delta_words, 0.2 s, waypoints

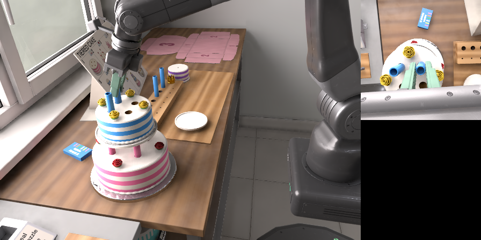R -186 357 727, -34 94 8, 23 0 97, 17. Base. Camera 612, -3 53 84, 100 6 0

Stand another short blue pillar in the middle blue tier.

R up 1 tipaway 0 close 6 B500500500
